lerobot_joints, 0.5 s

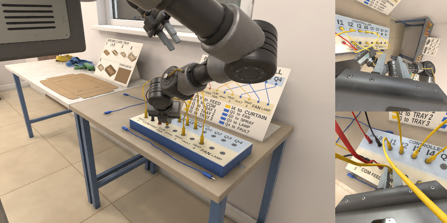R joints 61 23 -113 102 -9 -50 95, 495 -36 818, 54 38 -76, 57 -82 0, 11. L joints 85 22 -83 108 -52 -6 -11, 509 -48 1104, 13 -68 -72, -10 -73 68, 30. Torso joints 830. Base. Camera -83 -600 1208, 66 64 -40, 70 -71 1
{"right_j1.pos": 60.7, "right_j2.pos": 23.3, "right_j3.pos": -112.7, "right_j4.pos": 101.9, "right_j5.pos": -9.4, "right_j6.pos": -50.0, "right_j7.pos": 94.8, "right_grip.pos": 10, "left_j1.pos": 84.5, "left_j2.pos": 22.4, "left_j3.pos": -82.7, "left_j4.pos": 107.9, "left_j5.pos": -52.3, "left_j6.pos": -6.3, "left_j7.pos": -11.4, "left_grip.pos": 28, "t1.pos": 830.0, "forward.pos": 0.0, "left.pos": 0.0, "turn_left.pos": 0.0}

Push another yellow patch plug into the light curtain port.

{"right_j1.pos": 59.7, "right_j2.pos": 22.5, "right_j3.pos": -114.0, "right_j4.pos": 99.2, "right_j5.pos": -6.8, "right_j6.pos": -48.6, "right_j7.pos": 93.2, "right_grip.pos": 0, "left_j1.pos": 84.6, "left_j2.pos": 22.4, "left_j3.pos": -82.7, "left_j4.pos": 107.7, "left_j5.pos": -52.3, "left_j6.pos": -6.2, "left_j7.pos": -11.5, "left_grip.pos": 28, "t1.pos": 829.5, "forward.pos": 0.0, "left.pos": 0.0, "turn_left.pos": 0.0}
